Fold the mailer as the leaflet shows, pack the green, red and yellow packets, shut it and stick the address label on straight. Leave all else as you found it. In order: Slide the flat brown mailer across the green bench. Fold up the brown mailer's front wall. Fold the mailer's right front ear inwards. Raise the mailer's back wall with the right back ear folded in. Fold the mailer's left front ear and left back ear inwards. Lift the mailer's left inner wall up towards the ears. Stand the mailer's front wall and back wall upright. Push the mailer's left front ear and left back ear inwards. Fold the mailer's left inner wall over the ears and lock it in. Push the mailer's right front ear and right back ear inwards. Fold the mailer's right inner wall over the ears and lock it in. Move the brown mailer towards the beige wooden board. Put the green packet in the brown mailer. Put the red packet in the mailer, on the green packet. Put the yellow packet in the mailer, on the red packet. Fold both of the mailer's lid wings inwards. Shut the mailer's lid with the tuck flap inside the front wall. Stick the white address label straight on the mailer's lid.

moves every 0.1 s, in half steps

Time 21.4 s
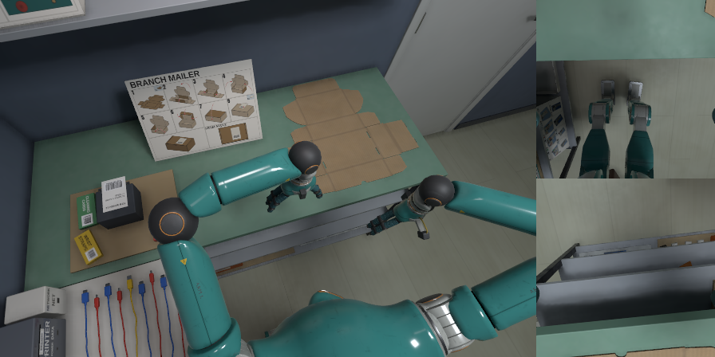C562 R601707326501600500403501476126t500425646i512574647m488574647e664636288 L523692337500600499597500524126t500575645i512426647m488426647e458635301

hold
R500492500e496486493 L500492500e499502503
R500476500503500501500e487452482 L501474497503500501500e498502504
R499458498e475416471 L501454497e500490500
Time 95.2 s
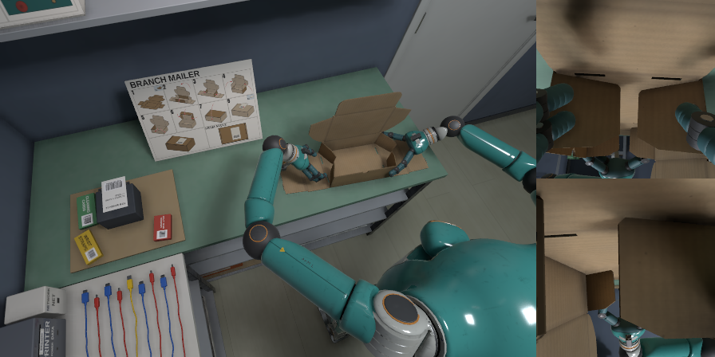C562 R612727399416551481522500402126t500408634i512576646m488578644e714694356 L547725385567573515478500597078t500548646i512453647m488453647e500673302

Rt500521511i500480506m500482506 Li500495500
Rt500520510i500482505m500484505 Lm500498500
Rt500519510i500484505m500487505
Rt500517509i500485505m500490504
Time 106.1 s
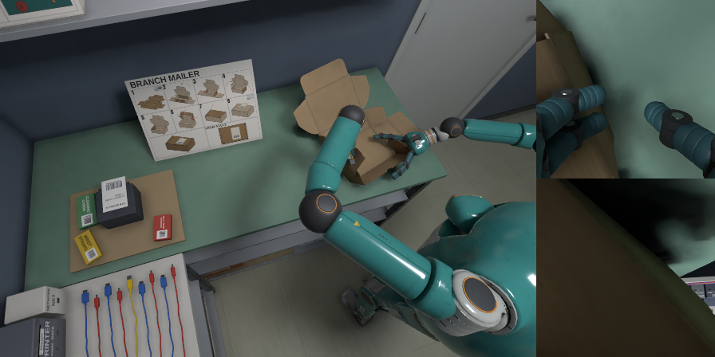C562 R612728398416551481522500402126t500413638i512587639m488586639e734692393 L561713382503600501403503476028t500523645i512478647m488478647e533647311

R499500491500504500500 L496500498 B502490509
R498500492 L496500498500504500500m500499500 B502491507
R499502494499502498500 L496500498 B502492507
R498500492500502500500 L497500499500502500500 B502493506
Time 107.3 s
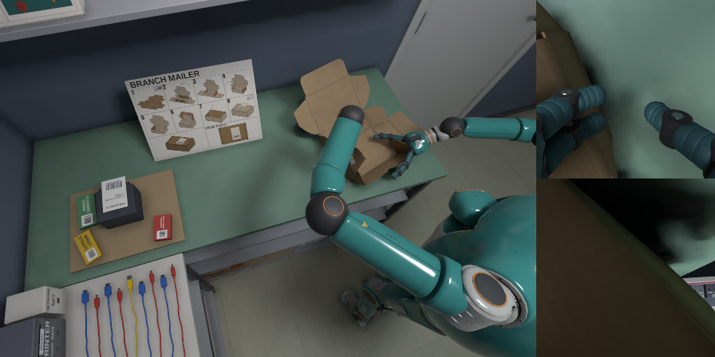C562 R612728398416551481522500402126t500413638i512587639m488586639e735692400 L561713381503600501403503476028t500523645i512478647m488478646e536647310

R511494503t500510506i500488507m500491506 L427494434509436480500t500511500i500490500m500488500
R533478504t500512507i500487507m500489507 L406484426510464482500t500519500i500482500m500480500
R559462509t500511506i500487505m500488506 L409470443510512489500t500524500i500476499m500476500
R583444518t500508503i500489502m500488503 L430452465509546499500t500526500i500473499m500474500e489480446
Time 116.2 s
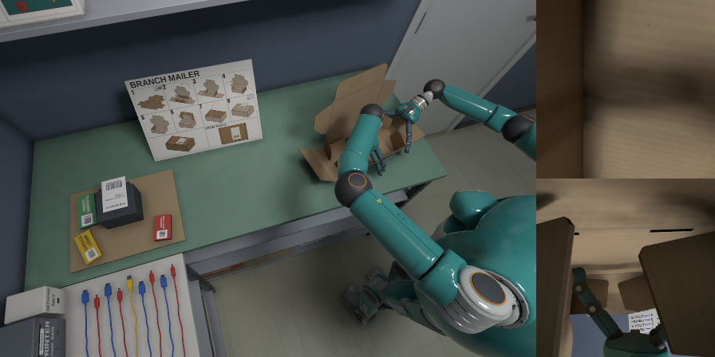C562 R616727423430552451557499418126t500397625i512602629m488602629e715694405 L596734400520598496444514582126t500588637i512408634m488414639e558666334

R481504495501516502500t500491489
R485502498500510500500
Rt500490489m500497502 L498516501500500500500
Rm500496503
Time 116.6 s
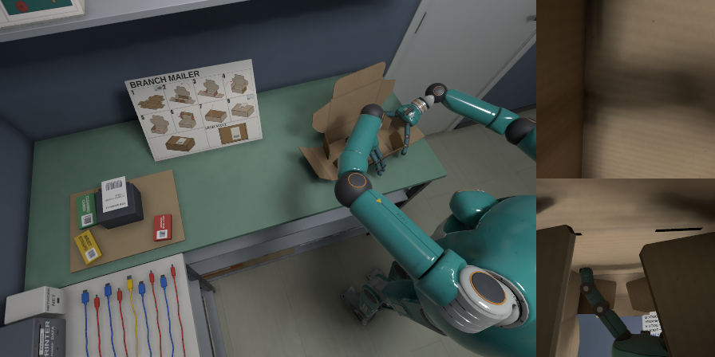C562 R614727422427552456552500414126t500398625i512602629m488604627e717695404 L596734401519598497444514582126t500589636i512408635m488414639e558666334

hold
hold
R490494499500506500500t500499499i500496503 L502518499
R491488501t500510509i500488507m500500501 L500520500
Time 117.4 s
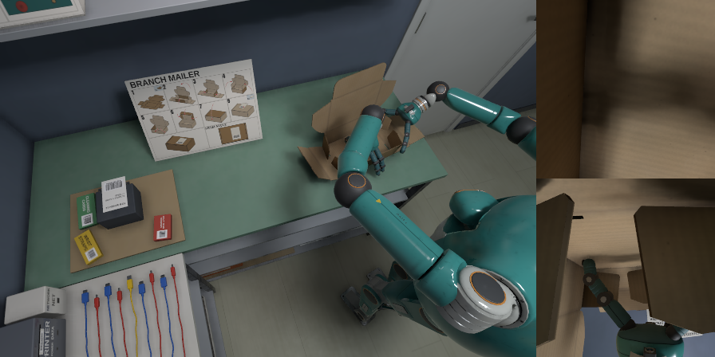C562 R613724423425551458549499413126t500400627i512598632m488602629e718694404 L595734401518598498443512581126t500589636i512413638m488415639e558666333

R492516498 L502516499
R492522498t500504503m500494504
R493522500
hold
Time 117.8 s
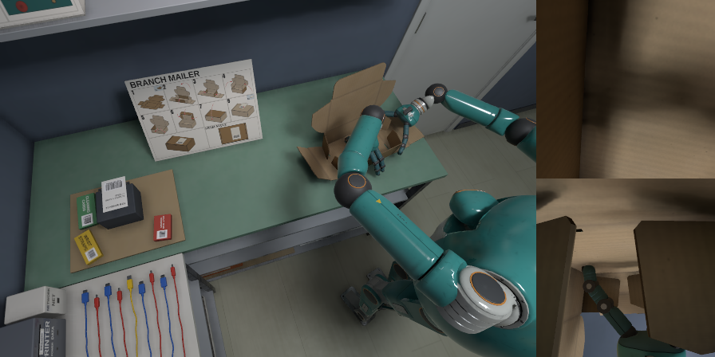C562 R613727423425551458549500413126t500400627i512597633m488599631e718695403 L595735401518598499443511581126t500590635i512413638m488415639e558666333

Rm500497502
hold
hold
R496506498
R497506495
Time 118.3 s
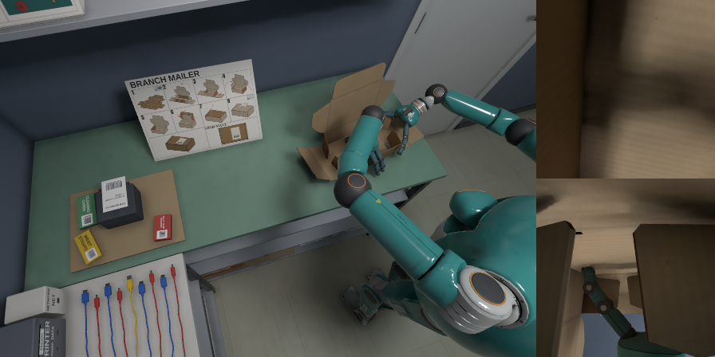C562 R613728422425551458549500413126t500400627i512597633m488598631e718695403 L595735401518598499443511581126t500590635i512413638m488415639e558666333

hold
R497504499m500500501
hold
R498502501t500504504i500499501m500499501
R498502504t500504503
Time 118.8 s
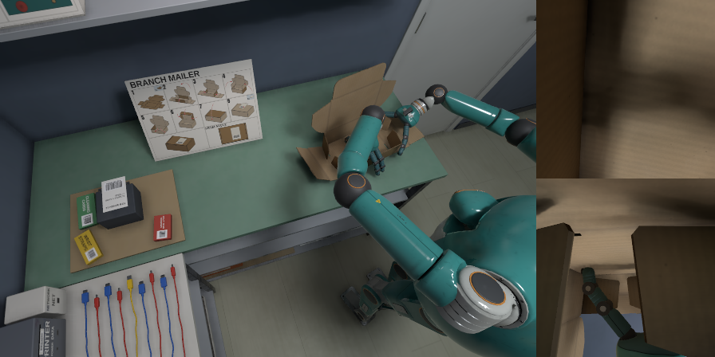C562 R613728422425551458549500413126t500400628i512597633m488600631e718695403 L595735401518598499443511581126t500590635i512413638m488415639e558666333

Ri500499500
R496504505
R496502505m500497502
R496502505t500502502m500496503
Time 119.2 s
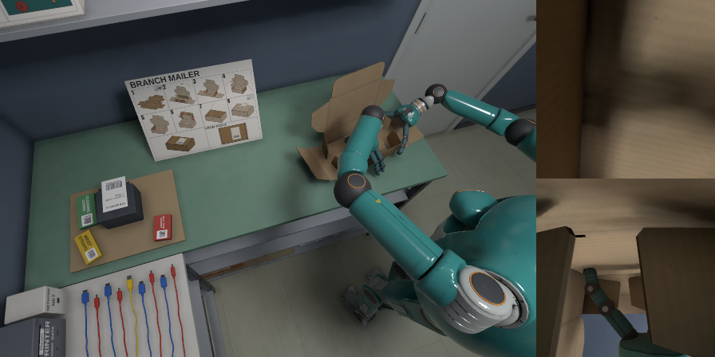C562 R613728423425551458549500413126t500402629i512595633m488600630e718695403 L595735401518598499443511581126t500590635i512413638m488415639e558666333

Ri500499500
R497502502i500499501
Rt500503502m500495503
L501510497
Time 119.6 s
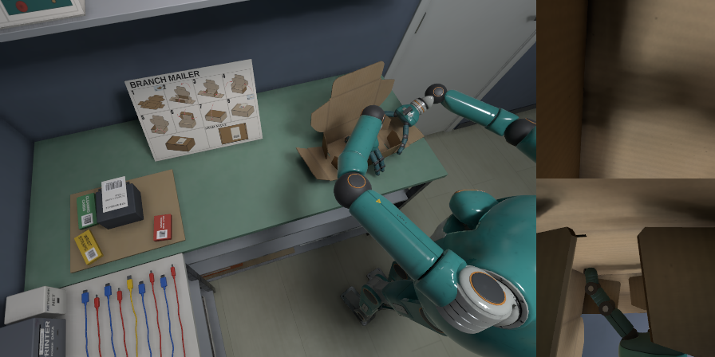C562 R613728423425551458549500413126t500402629i512595634m488598631e717695403 L595735401518598499443511581126t500590635i512414638m488415639e558666333

L503492493
L504468491
Rt500502502 L503432489t500497502
Rt500503503i500499501 L496410489t500497502i500502501m500502501e483448491
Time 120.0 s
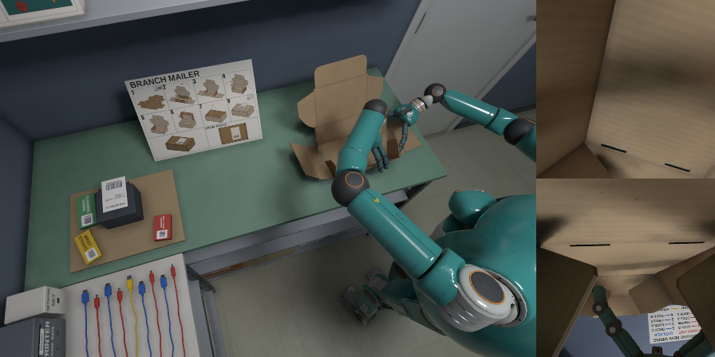C562 R613728424425551458549500413126t500404631i512595634m488595633e717695404 L596724399519598497444513582126t500586638i512415639m488414639e556663333

Rt500504503i500498501m500497502 L475410489t500502500m500497499e480446486
Rt500505504i500497502m500496503 L450422491499500498500t500494505i500509507
Rt500505504i500496502m500495503 L429442487504498495500t500491506i500509506
Rt500505504i500495503m500495503 L417460482509498492500t500488506i500511505
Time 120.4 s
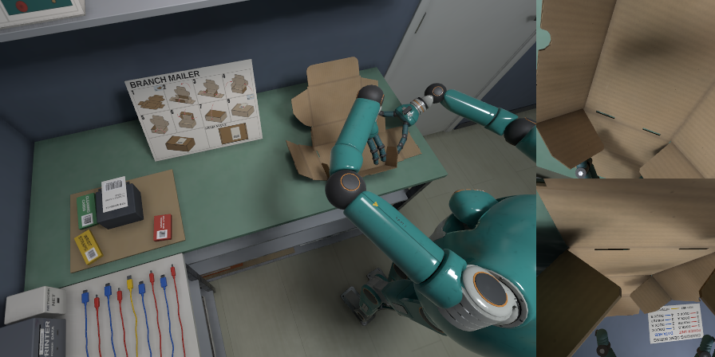C562 R613728424425551458549500413126t500410635i512591636m488590636e717695404 L584709397521598500443512582126t500580643i512423645m488412638e549653327

Rt500497498i500502498m500502498 L411476477511498491500t500489504i500514503
Rt500495496 L440488482i500511501
Li500513500
Rt500498499i500501499 Lt500498500i500511499
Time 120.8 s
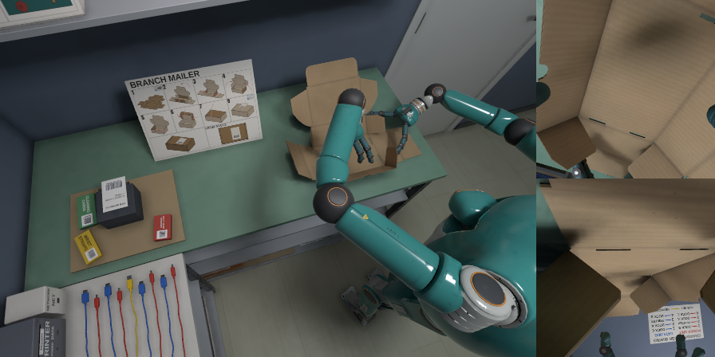C562 R613728423425551458549500413126t500406632i512593634m488593634e717695403 L574706394524597504443511582126t500571646i512439647m488412638e542653319

R501500502 L501500502500500500500t500498500i500511500
Lt500496500i500512500
Lt500490500i500513500
Lt500490500i500512500
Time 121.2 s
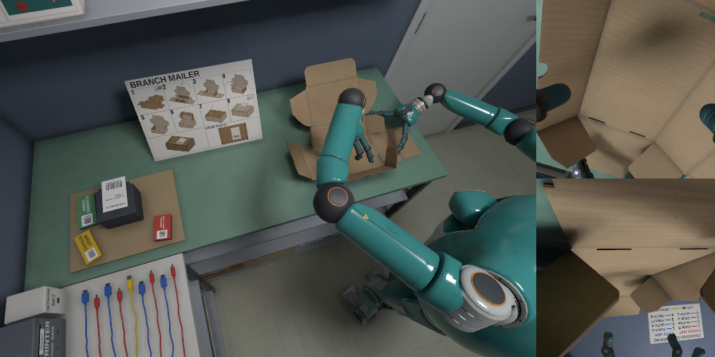C562 R613727424425551458549500413126t500405632i512593634m488593634e717695404 L574706394524597504443510582113t500563646i512454646m488412638e542653319

L477500493503498498500t500492499i500512500
L427496479508496493500t500495499i500512500
R499502498 L392492467513496490500t500496500i500512500
R499502498 L392492465513496490500t500496500i500512500
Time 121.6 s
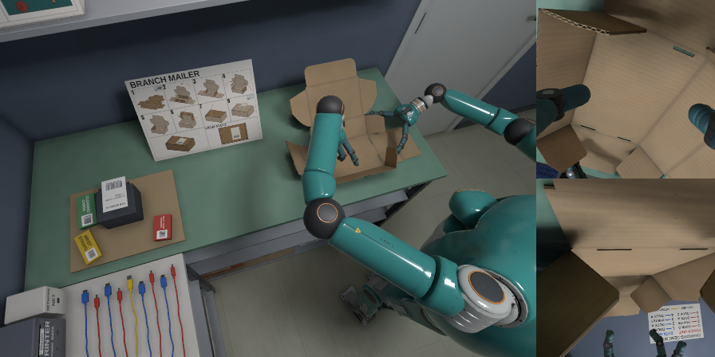C562 R613728424425551458549500413126t500406632i512593634m488593634e717695404 L558704389529595512442508581099t500556645i512468647m488412638e536654310

L407494465511498491500t500495500i500512500e467502438
L412494467512498493500t500494500i500505500e473500444
L412500467512496493500t500494500i500505500e477504446
R500502500 L411508465511496491500t500495500
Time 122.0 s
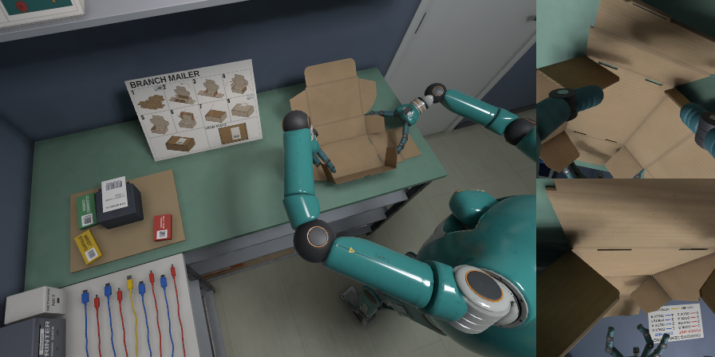C562 R613728424425551458549500413126t500406632i512593634m488593634e717695404 L539704382534592521440504580088t500549645i512476647m488412638e530655297

L418528465511498491500t500495500
L435552469512498493500t500495500
L461574477510496494500t500495500
L485590486509496492500t500496500
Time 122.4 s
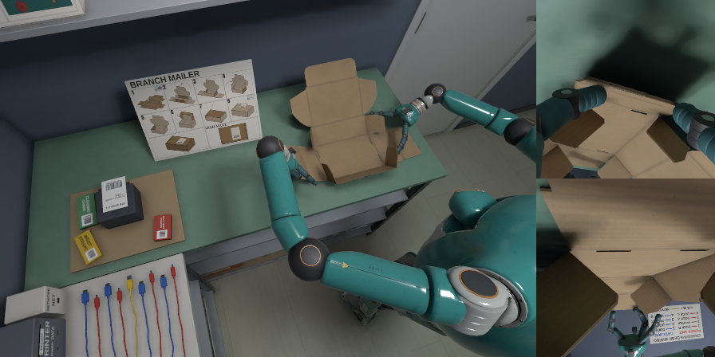C562 R613728424425551458549500413126t500405632i512593634m488593634e717695404 L527716376539588529439501579082t500544645i512478647m488412638e527662289

L500580493510498494500t500496500
L503544498
Lt500497500e499498498
hold
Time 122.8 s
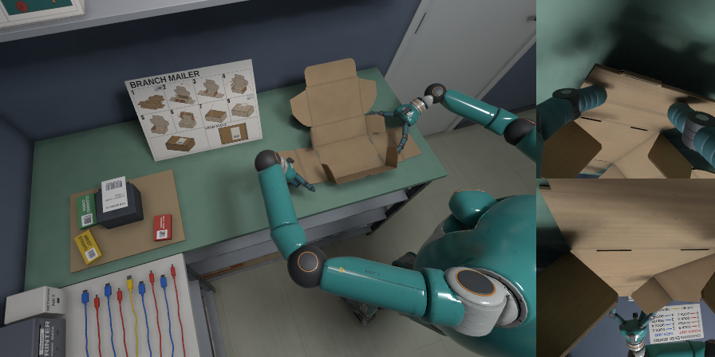C562 R613728424425551458549500413126t500405632i512593634m488593634e717695404 L528724376540586532438500579078t500540645i512478647m488412638e527668286

Lt500498500
Lt500494500
Lt500490500
Lt500490500
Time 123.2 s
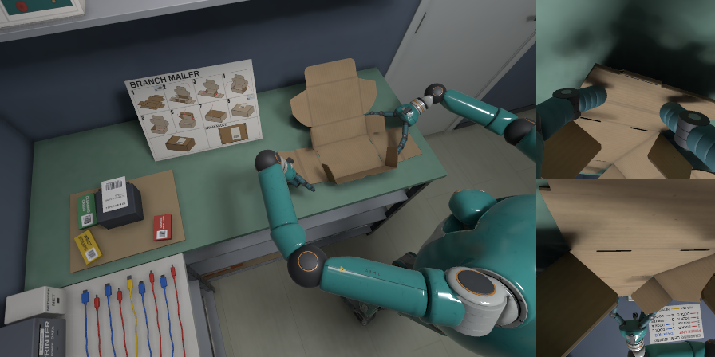C562 R613728424425551458549500413126t500405632i512593634m488593634e717695404 L528724376540586532438500579071t500533645i512478647m488412638e527667286

R502500499 L502500499t500489500
Lt500494498i500505498m500508504
L502502499t500486495i500512496m500517508
Lt500480492i500518494m500523510
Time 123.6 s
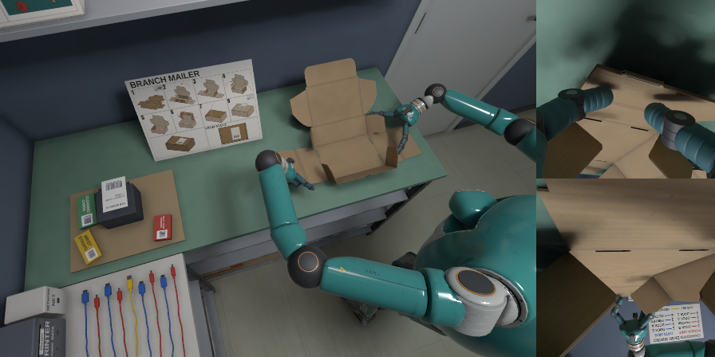C562 R613728424425551458549500413126t500405632i512593634m488593634e717695403 L528724376540586532438500579048t500519642i512486644m488423643e527667286

Li500513496m500519508
Lt500486496m500519507
Lm500515505
Lm500511503
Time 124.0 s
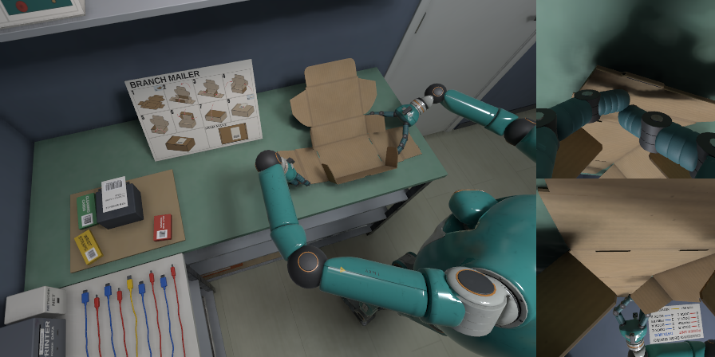C562 R613728424425551458549500413126t500405632i512593634m488593634e717695403 L528724376540586532438500579017t500503638i512495641m488444651e527667286

Lt500498500m500507502
Lt500501501i500498501m500501500
Lt500520507i500484505m500490494
Lt500520507i500484505m500493494
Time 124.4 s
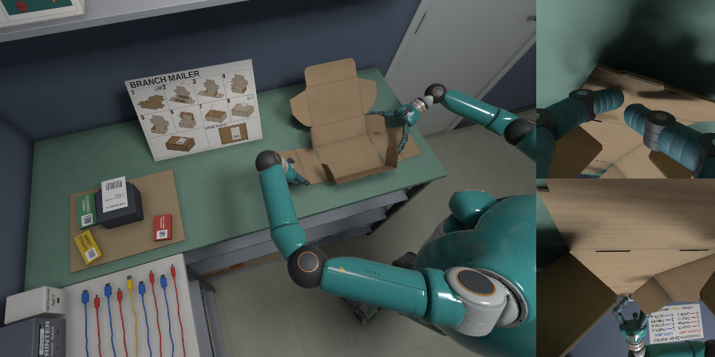C562 R613728424425551458549500413126t500405632i512593634m488593634e717695403 L528724376540586532438500579031t500513642i512487644m488444650e527667286

Lm500497495
Lt500506502m500506498
Lm500511500
Lm500512500
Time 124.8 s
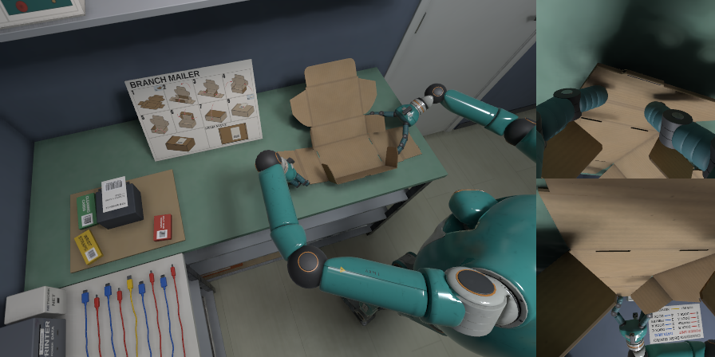C562 R613728424425551458549500413126t500405632i512593634m488593634e717695403 L528724376540586532438500579042t500523645i512479646m488450647e527667286

Lm500512500
Lm500512500
Lm500512500
Lm500512500
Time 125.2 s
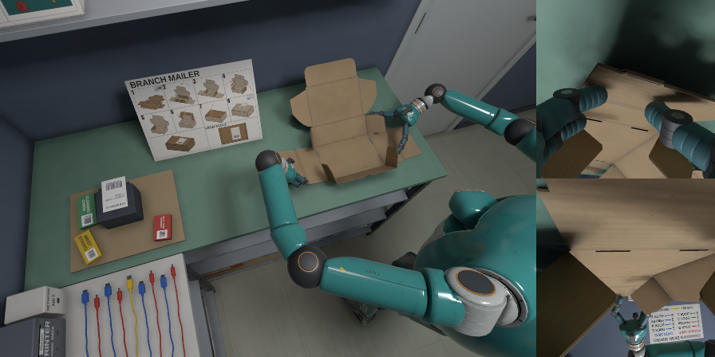C562 R613728424425551458549500413126t500405632i512593634m488593634e717695403 L528724376540586532438500579035t500523645i512479646m488464647e527667286

Lm500512500
Lm500512500
R513490506t500508506i500492505m500492506 L497480499t500501500i500499500m500508500
R542470519t500513509i500488508m500487509 L495438499t500505500i500495500m500501500
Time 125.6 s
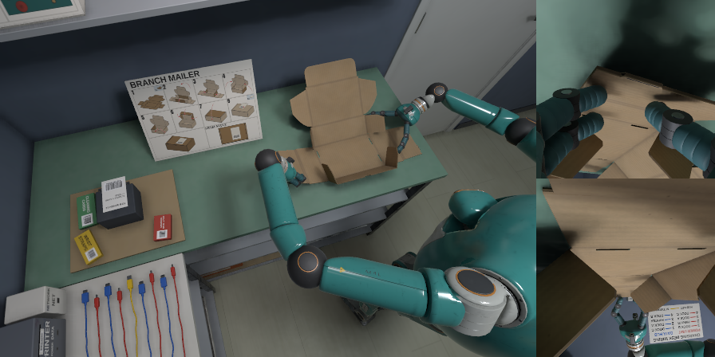C562 R615726424425551458549500413126t500409636i512589637m488589637e718695404 L528721375540586532438500579030t500524646i512478646m488476647e527667286

R555446525503498493500t500513509i500488508 L508410490500500504500t500509500i500491500m500493500
R537422515508496481500t500512507i500489507m500488507 L543412474498500513500t500510500i500490500m500491500
R502416499512494469500t500511505i500490506m500489505 L576434468498498520500m500493500e491444450
R464430482513492464500t500509503i500490504m500489503 L599454478500498523500t500503500
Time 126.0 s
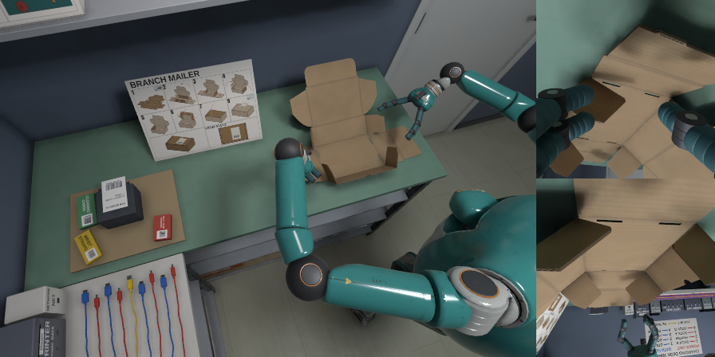C562 R620711427436565460551498414126t500425644i512576645m488574645e722684408 L539704371530590532438493578049t500534646i512468647m488468647e525656279

R434454472512492465500t500506502i500489502m500491502 L609474495497500523500
R417480463512492465500t500504501i500488501m500486501e398446524 L613492509496502521500
R409494461513494464500t500504500i500488500m500487500 L616500519497500523500
R408498460513494464500t500506500i500488500m500488500 L616502521497500523500
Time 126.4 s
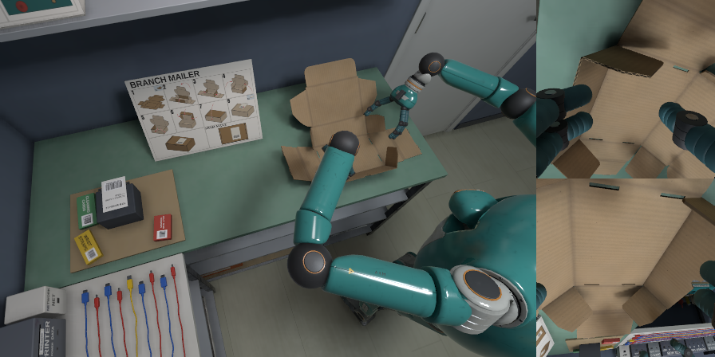C562 R603707419457583464554491416111t500431646i512560647m488558647e701672413 L563702373514594530440484578050t500534646i512467647m488467647e526652284

R427498467511494472500t500510500i500489500m500489500 L616502521497500523500
R464498482506498487500t500510500i500488500m500488500 L616502521497500523500e536486602
R492500495502500496500t500509500i500488500m500488500 L618502522497500523500e549484613
Rt500508499i500488500m500488500 L621502523497500523500e564484618
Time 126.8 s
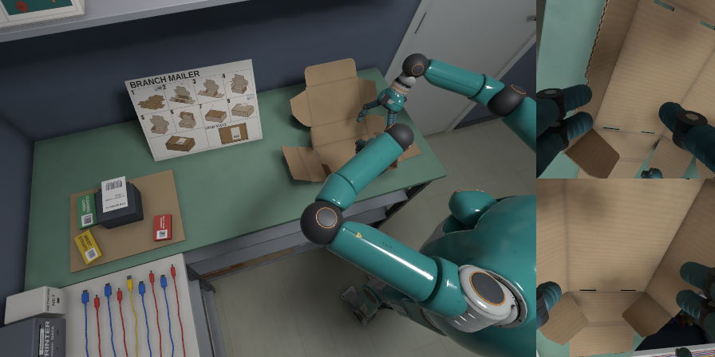C562 R596707415466588466555489417085t500443646i512546647m488545647e686667411 L587703378497596528444475579050t500534646i512467647m488467647e534649306

Rt500508499i500488500m500488500 L618504522497500523500
Rt500509500i500488500m500488500 L616504521496500524500
Rt500510500i500488500m500488500 L594504516497500518500
Rt500511500i500488500m500490500 L549502508498500508500
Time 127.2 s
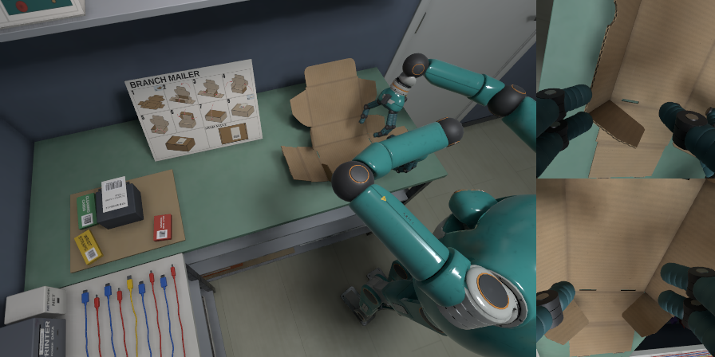C562 R596707415466588466555489417060t500455646i512532647m488531647e686667411 L609704382483595526448469580050t500534646i512467647m488467647e552646329

Rt500510500i500495500m500495500
Rt500512500i500495500m500496500 L497500499500500500500
Rt500512500m500498500
Rt500503500m500498500
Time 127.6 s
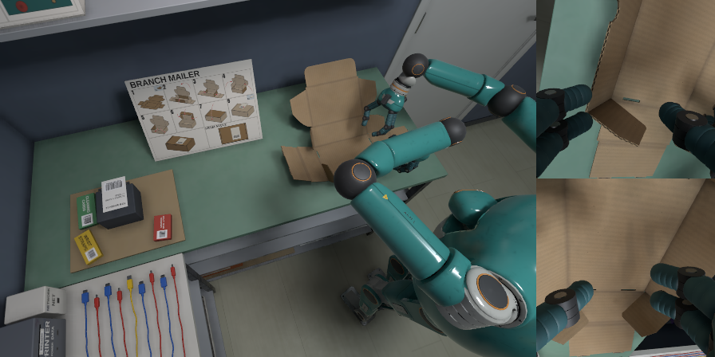C562 R596707415466588466555489417041t500468646i512526647m488526647e686667411 L609704382483595526448469580050t500534646i512467647m488467647e553646331

Rt500511497i500490497m500490497
Rt500503500i500499500m500499500
Rt500512497i500493498m500493498 B500503497
Rt500500501i500505501m500505501 B500508492
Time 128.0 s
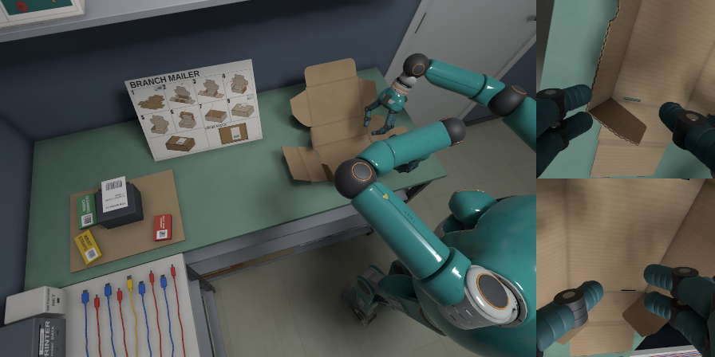C562 R596707416466588467554489417027t500477644i512520645m488520645e686667411 L609704382483595526449469580050t500534646i512467647m488467647e553646331

Ri500504501 L499500498 B501515485
B501521480
B501526475
B501530470
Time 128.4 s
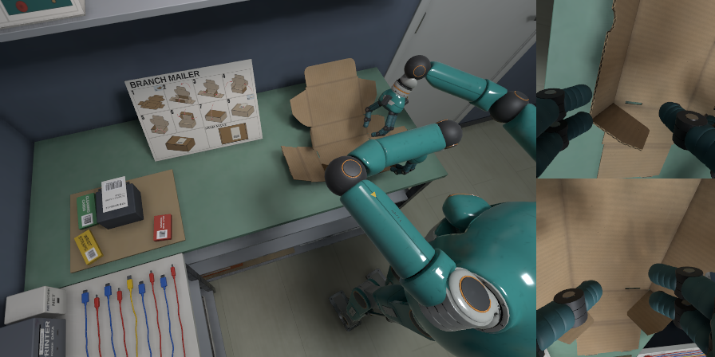C562 R596707414464588469549489413035t500474645i512525647m488525646e686667405 L606704380485595527454469583050t500534646i512467647m488467647e548646332

B502533467
B502535465
B502535465
B502534466
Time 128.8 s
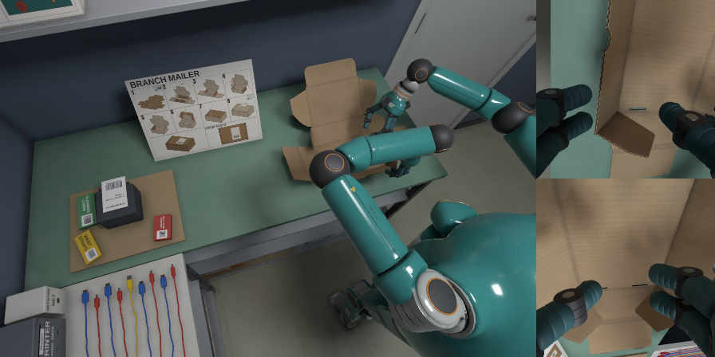C562 R595707413461588473539489409035t500474645i512525647m488525646e684667395 L602704377488595528463469588050t500534646i512467647m488467647e540646337

B502533467
B502530470
B502525474
B501520480
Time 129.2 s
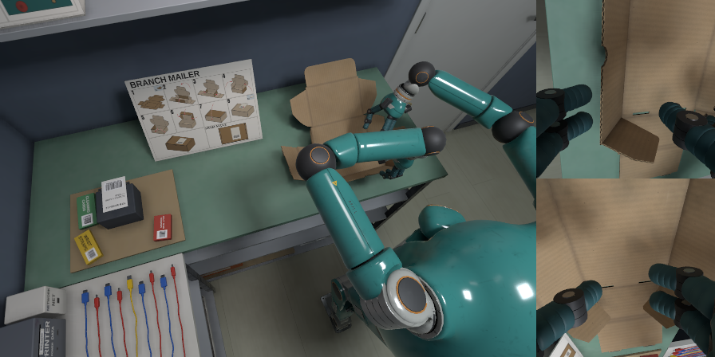C562 R594707412459588476531489406035t500474645i512525647m488526646e681667386 L598704376490595529470469590050t500534646i512467647m488467647e532646341

B500514485
B500508492
hold
hold
